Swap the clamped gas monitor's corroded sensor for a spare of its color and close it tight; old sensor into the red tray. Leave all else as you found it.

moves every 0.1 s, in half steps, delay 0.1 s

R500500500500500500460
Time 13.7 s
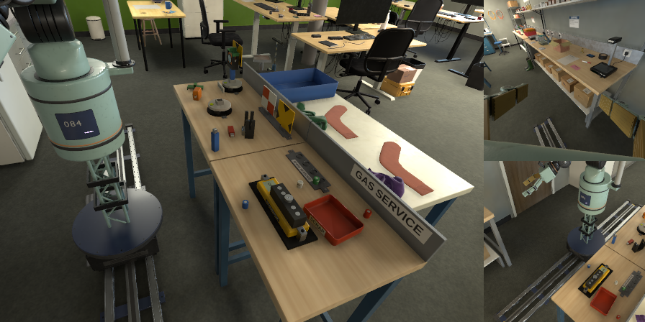C538 R374563330484552416406518529176e369408438

R505500502500500500460
R513500505501500497460
R532502512501500497460
R550502518502502495460
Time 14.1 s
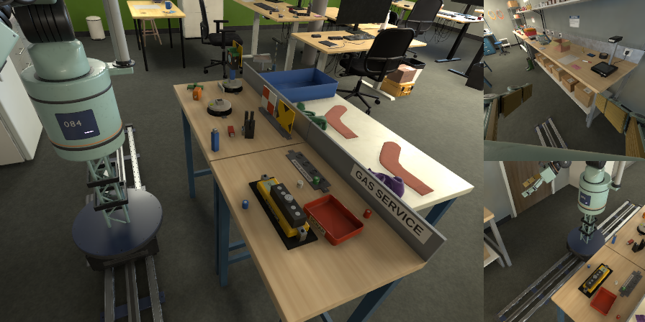C538 R376563330485552416406519529154e369408439

R575502524503502492460
R590502531504504489460
R597502534504506485460
R599504533507510481460
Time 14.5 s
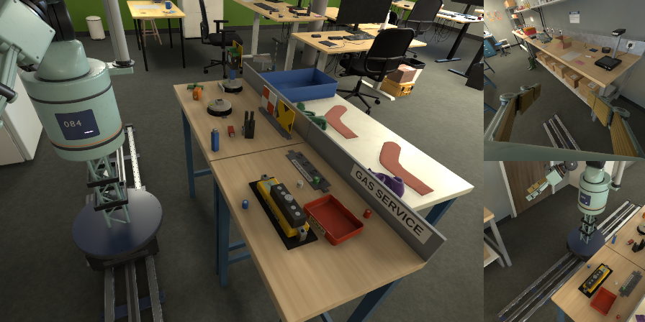C538 R393563336486554417409525532118e377408443

R598504531508512479460
R600504531508514474460
R598504531509516472460
R598504531511516471469
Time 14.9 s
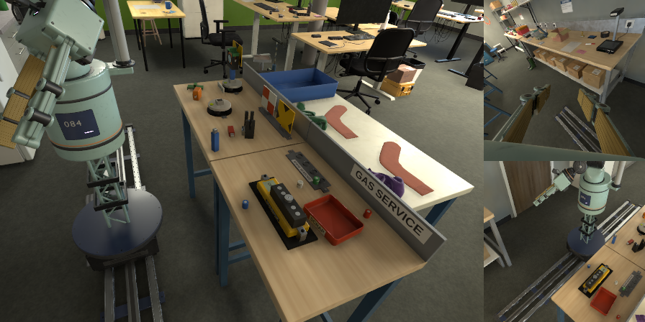C538 R417564345486561422420539545063e388409450

R598506531512518470500
R598506530512518470500
R598506530514520469500
R598506530515520466500
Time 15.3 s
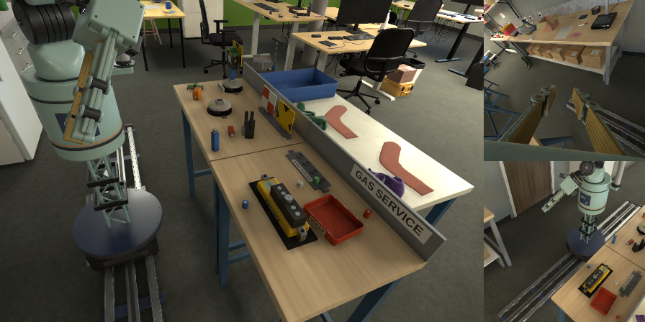C538 R436565351488569429435549558046e393410453

R598508530515520466500
R595510529515520466500
R598512530517522466500
R595512529519522465500
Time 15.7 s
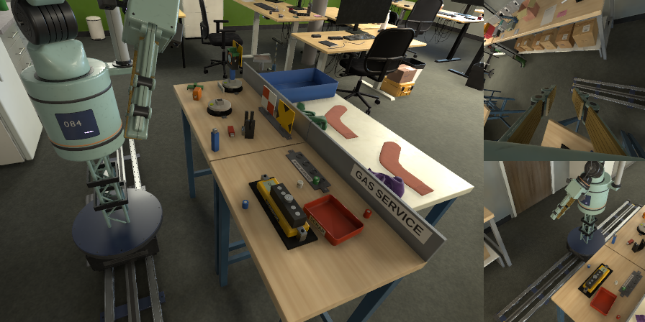C538 R457568358493578438459554573046e399411455

R595512529519522465500
R594514527520522467500
R594518527520524467500
R593518525522524466500
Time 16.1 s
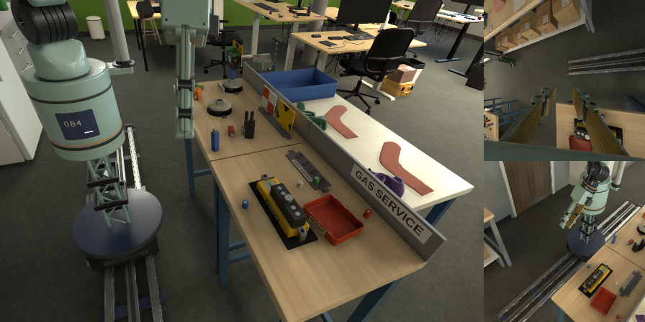C538 R478571365502587450486550586046e405414455

R592520528522524468500
R592524528522524468500
R592528528522524468500
R590528527521524470500
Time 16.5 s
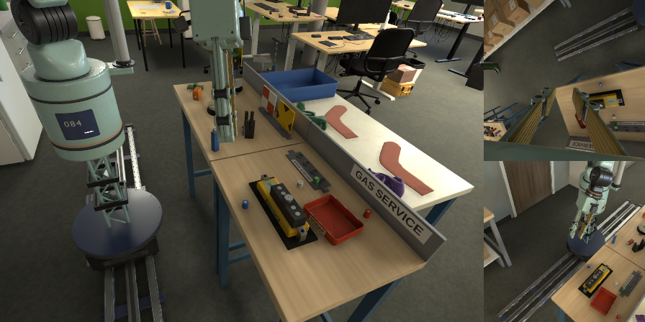C538 R499575372513592462514536592046e412419452

R589532525522524472500
R587540526523524474500
R581544522521522475500
R568546519519518478500
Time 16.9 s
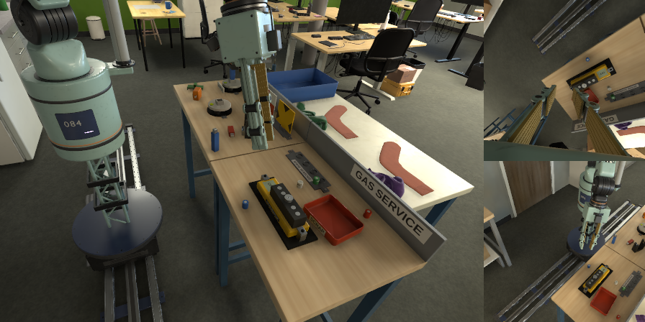C538 R518583378523594473537517591046e421425448

R553544515515516484500
R537540509512514488500
R525534506509510491500
R512528503506504493500
